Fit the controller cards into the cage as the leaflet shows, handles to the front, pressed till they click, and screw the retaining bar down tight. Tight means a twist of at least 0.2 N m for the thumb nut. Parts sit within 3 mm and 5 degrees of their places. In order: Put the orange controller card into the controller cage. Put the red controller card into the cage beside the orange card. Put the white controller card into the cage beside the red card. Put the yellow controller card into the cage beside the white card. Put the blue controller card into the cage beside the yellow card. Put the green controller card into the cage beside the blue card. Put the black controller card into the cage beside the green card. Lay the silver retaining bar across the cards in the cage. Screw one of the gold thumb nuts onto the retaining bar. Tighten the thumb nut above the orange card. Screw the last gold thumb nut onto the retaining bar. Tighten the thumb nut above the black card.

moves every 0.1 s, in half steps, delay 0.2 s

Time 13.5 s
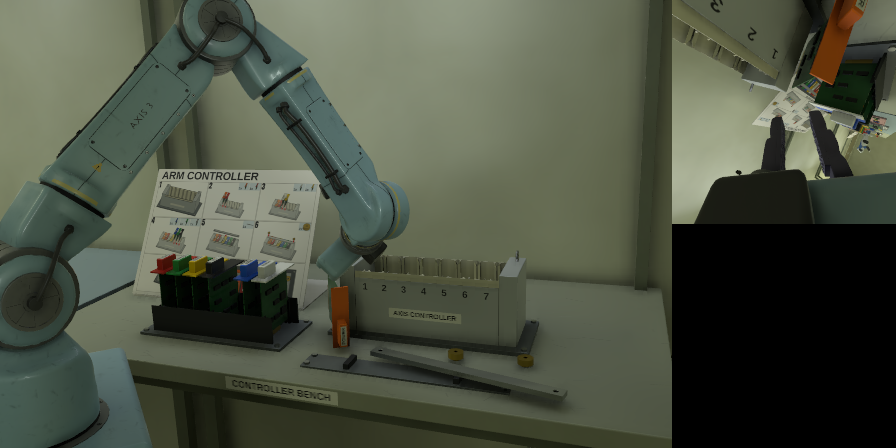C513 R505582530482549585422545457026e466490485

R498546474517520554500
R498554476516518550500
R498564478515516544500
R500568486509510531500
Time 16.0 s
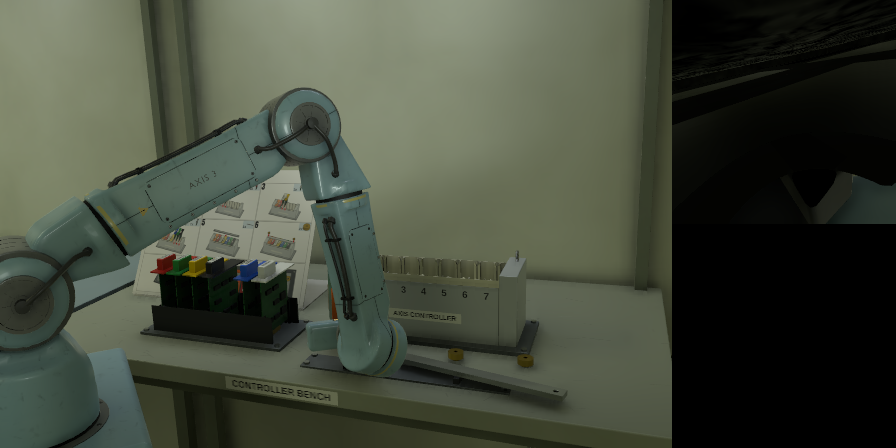C513 R501611530481522596402499481013e488520487

R500444500
R500420500
R498402498
R498396498
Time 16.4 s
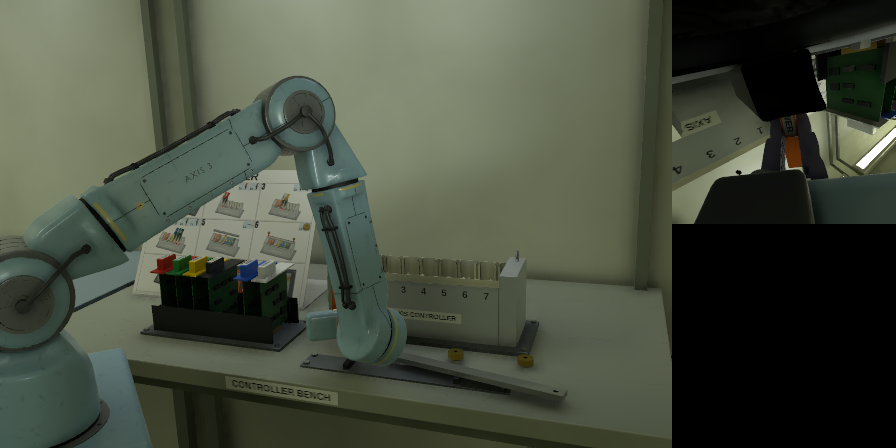C513 R501602530481522596402499481013e483510485

R500390500e441418486
R500392502500500500500
R501398506492500501500
R506406509482502503500
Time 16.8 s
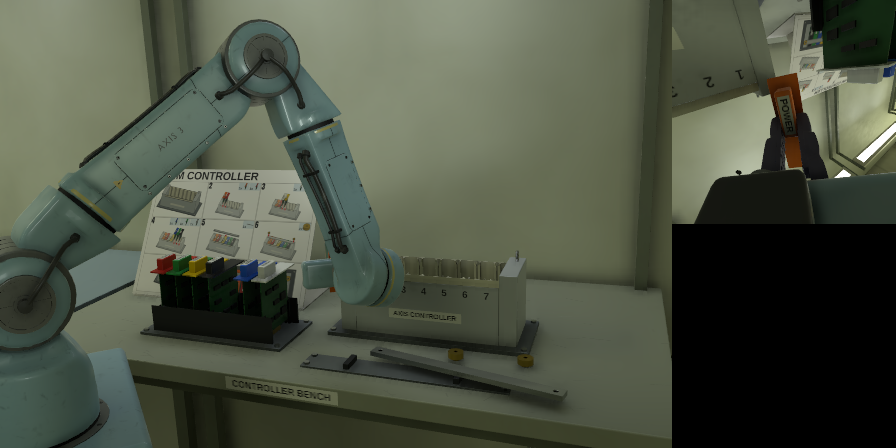C513 R501579530481522596402499481013e471492482

R512434520466502506500
R515460528451504510500
R520476533443508512500
R519482531441508510500
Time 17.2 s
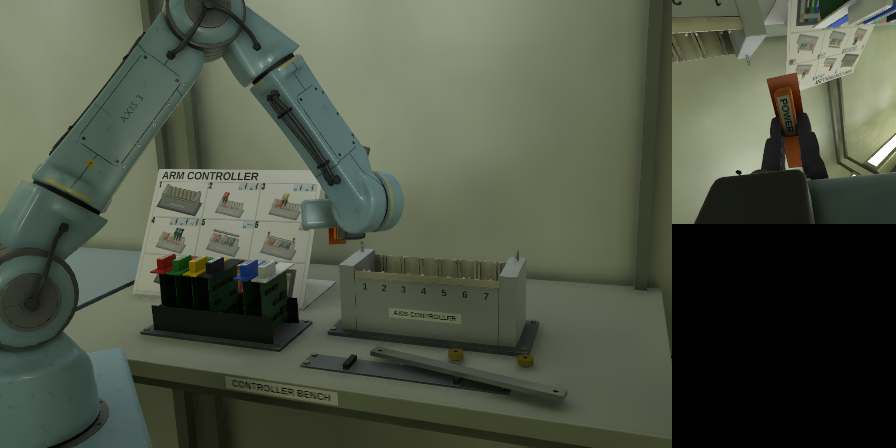C513 R503562533481540590402492482013e455480483

R519486531439510508500
R521486531438514506500e461518559
R519484531440514506500
R519484529440514506500
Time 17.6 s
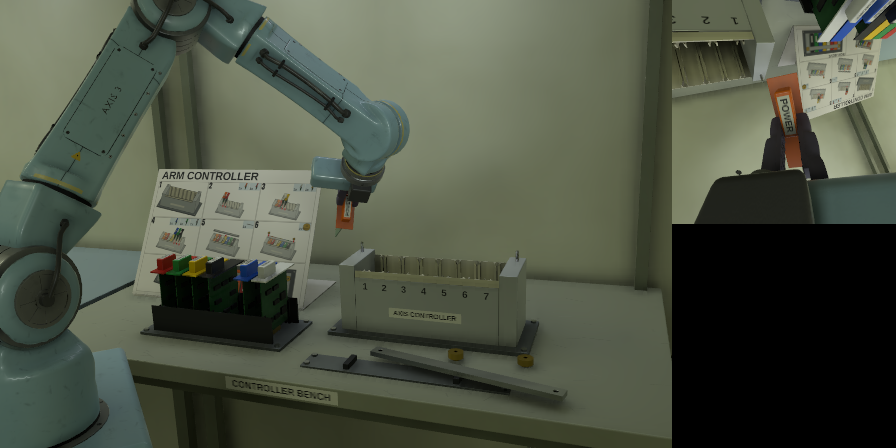C513 R507558540482574564402480495013e445481493

R521484529440516502500
R521484529441518498500
R519482529444518495500
R521482527448518492500
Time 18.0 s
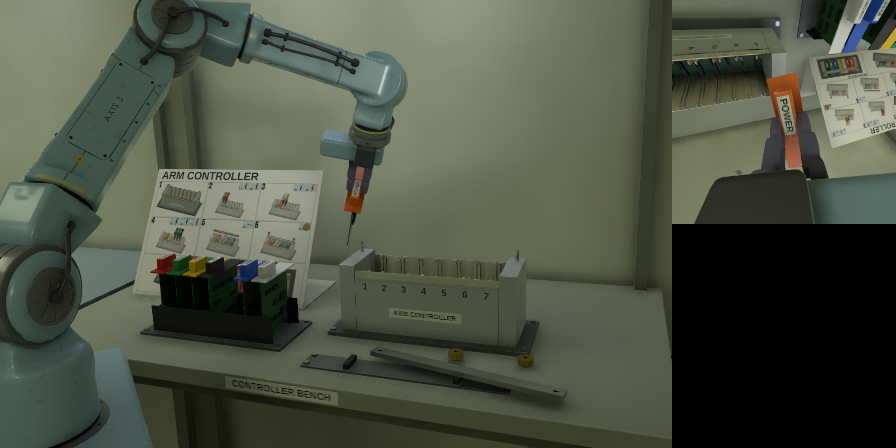C513 R511554547485595527403480516013e444491506

R518492523454516493500
R513506518463512496500
R512514514467508499500
R508516511472506501500
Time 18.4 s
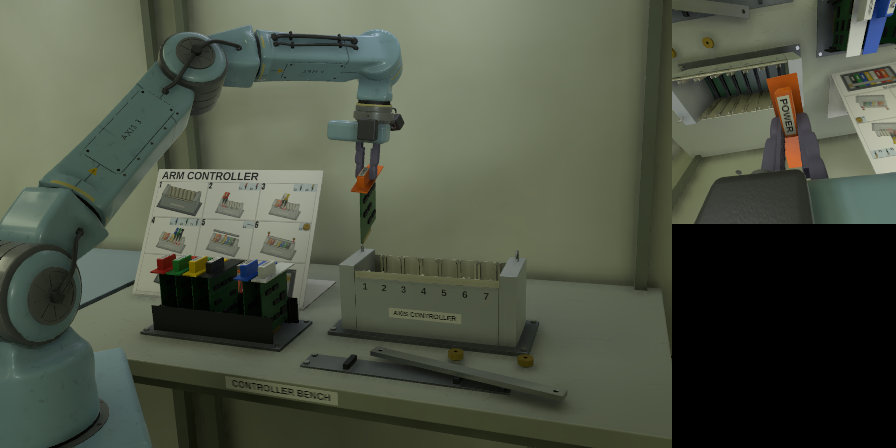C513 R515551552490599491406494533013e451506515

R505524507482504501500
R502522502492502503500
R500512500
hold
